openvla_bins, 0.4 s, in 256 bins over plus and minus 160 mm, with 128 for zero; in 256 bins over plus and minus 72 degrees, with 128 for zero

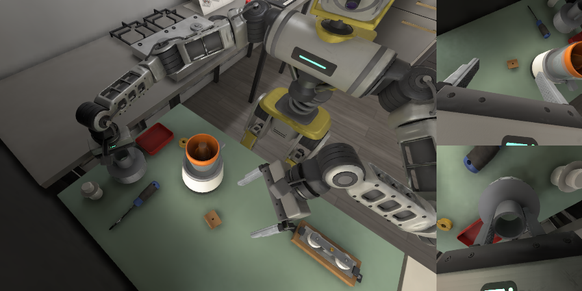R -319 43 659, -7 55 83, -87 37 -31, 52. L 73 140 454, -64 51 57, -18 -83 53, 110. Base. Camera 696, 6 -55 -83

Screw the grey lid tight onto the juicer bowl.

148 99 84 129 113 106 96 128 128 128 128 128 128 255 128 128 128
